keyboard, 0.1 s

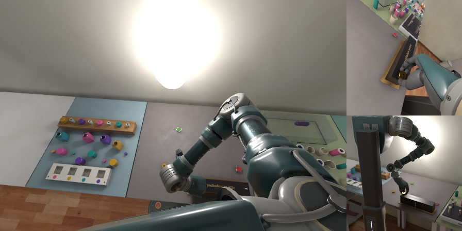R 100 733 77, 0 100 0, 99 0 -12, 21, tips 15 29 125, 24 66 126, 6 65 126, -10 40 66, -21 39 59. Base. Camera 822, 0 85 52, 100 0 0

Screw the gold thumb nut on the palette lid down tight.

> e7 x16 thumb 1 6 -2 index 0 -2 -1 middle 0 -3 -2 ring 0 0 -2 little 0 1 -2
